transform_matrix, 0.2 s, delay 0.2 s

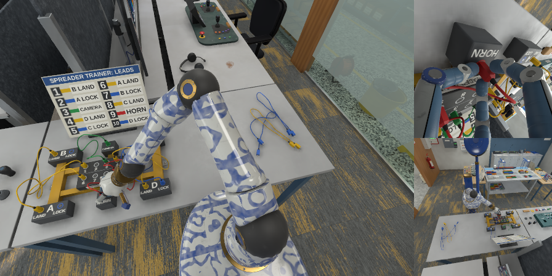R 340 462 870, 6 65 -75, 7 75 66, 19, tips 0 -15 145, 18 9 146, -17 8 146. Base. Camera 11 134 1585, 56 -13 -81, -23 -97 0
matrix: -0.995 0.071 0.063 0.340 0.095 0.751 0.653 0.462 -0.002 0.657 -0.754 0.870; gripper: 0.019; thumb: 0.000 -0.015 0.145; index: 0.018 0.009 0.146; middle: -0.017 0.008 0.146
base: 0.000 0.000 0.000

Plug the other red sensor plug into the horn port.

matrix: -0.995 0.071 0.063 0.339 0.095 0.751 0.653 0.452 -0.001 0.656 -0.755 0.882; gripper: 0.025; thumb: 0.000 -0.022 0.147; index: 0.017 0.010 0.146; middle: -0.017 0.010 0.146
